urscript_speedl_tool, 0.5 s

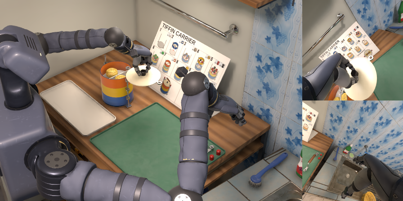R 193 940 1049, 0 100 0, 88 0 47, 96, tips 15 -12 123, 21 106 124, 4 106 125, -13 107 122, -28 104 102. L -43 1087 1536, 4 100 3, -83 5 -56, 9, tips 15 -29 124, 16 -61 125, 6 -45 63, -10 -43 56, -22 -42 51. Base. Camera 1332, -1 63 78, 100 1 0

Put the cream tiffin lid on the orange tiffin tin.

speedl(in_tool([0.000, 0.000, 0.000, 0.00, 0.00, 0.00]), a=5) # right
rq_move(0) # right
set_thumb([0.000, 0.000, 0.000]) # right
set_index([0.000, 0.000, 0.000]) # right
set_middle([0.000, 0.000, 0.000]) # right
set_ring([0.000, 0.000, 0.000]) # right
set_little([0.000, 0.000, 0.000]) # right
speedl(in_tool([-0.236, 0.038, 0.000, 0.00, 0.01, 0.35]), a=5) # left
rq_move(255) # left
set_thumb([0.000, 0.000, 0.000]) # left
set_index([0.000, 0.000, 0.000]) # left
set_middle([0.000, 0.000, 0.000]) # left
set_ring([0.000, 0.000, 0.000]) # left
set_little([0.000, 0.000, 0.000]) # left
set_base([0.000, 0.000, 0.000])
